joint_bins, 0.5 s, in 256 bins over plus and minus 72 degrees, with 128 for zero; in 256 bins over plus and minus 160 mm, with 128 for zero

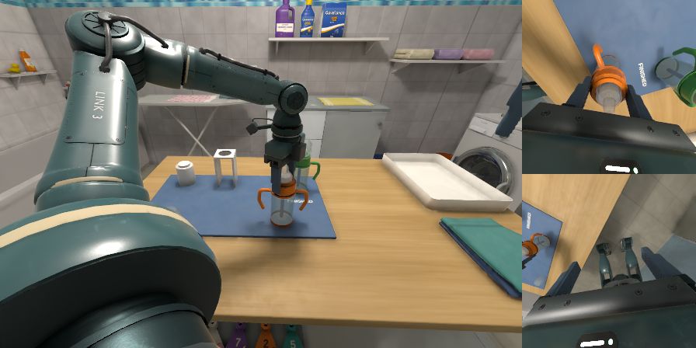R joints 148 2 -121 65 -28 98 -130, 415 -3 369, 0 0 -100, 0 -100 0, 110. L joints -26 128 20 103 122 -73 127, 426 366 141, 1 0 -100, 97 23 1, 60. Torso joints 321. Base. Head 49 31. Camera 88 67 433, 57 65 -51, 75 -66 0

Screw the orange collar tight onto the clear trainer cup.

128 128 128 128 128 128 128 255 121 119 140 129 119 121 36 118 128 128 128 128 128 128
